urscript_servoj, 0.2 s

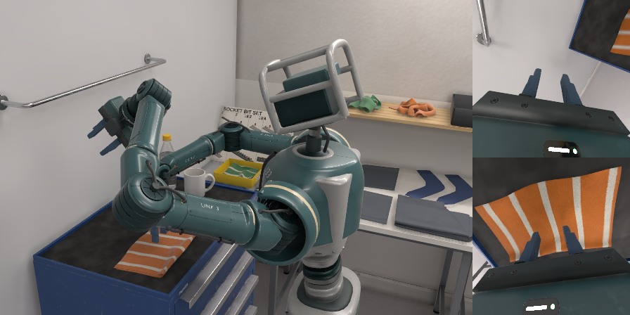R joints 90 12 -97 82 -89 83 66, 476 2 208, 0 0 -100, 8 -100 0, 46. L joints 124 49 -84 109 -102 88 149, 510 201 566, 77 0 -64, -64 0 -77, 40. Torso joints 479. Base. Camera -203 1090 973, 34 -86 -37, -93 -38 2
servoj([1.5753, 0.2019, -1.6985, 1.4313, -1.5455, 1.4435, 1.1517]) # right
rq_move(149) # right
servoj([2.1687, 0.8511, -1.4619, 1.8938, -1.7740, 1.5366, 2.6063]) # left
rq_move(162) # left
set_torso([0.479])
set_base([0.000, 0.000, 0.0000])

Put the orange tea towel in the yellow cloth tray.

servoj([1.5533, 0.1922, -1.7105, 1.4045, -1.5611, 1.4247, 1.1356]) # right
